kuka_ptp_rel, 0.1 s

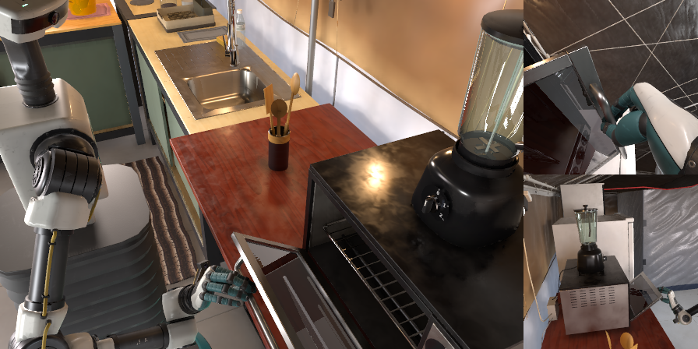R joints -33 30 103 -118 -83 139, 292 -393 147, 73 -67 15, -19 1 98, 0, tips 18 38 123, 20 48 124, 5 56 124, -13 52 121, -28 51 109. Torso joints 410. Camera 95 -921 886, 31 72 -62, 92 -40 0

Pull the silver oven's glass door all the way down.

PTP_REL {A1 1.73, A2 -2.60, A3 -5.21, A4 -2.03, A5 -3.15, A6 3.86}
